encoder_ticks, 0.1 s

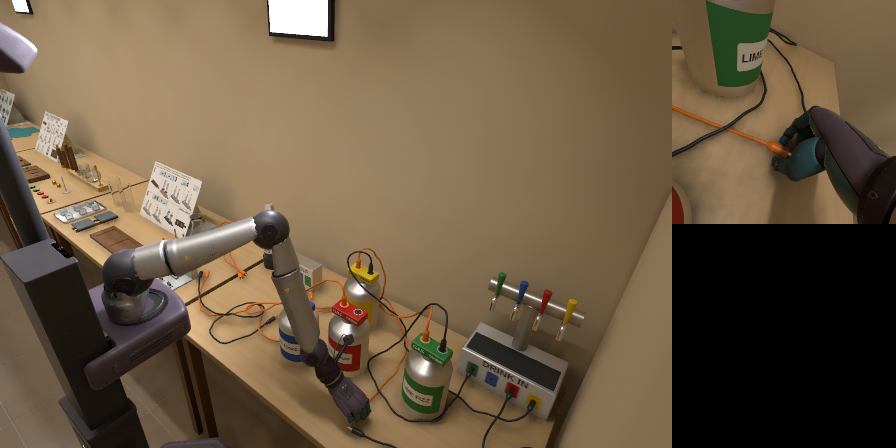R joints 38 77 -21 88 12 -16 51, 379 -477 795, 26 -2 -97, -10 -100 -1, 11, tips 15 28 124, 15 65 125, 6 43 74, -10 40 66, -21 39 59. Torso joints 814. Base. Camera -242 -871 1809, 69 54 -49, 63 -78 1
2478,2924,1813,3050,2187,1863,2632,11,15,28,124,15,65,125,6,43,74,-10,40,66,-21,39,59,814,0,0,2048

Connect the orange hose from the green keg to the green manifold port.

2477,2927,1813,3048,2188,1864,2632,10,15,31,124,15,63,125,6,43,74,-10,41,66,-21,39,59,814,0,0,2048
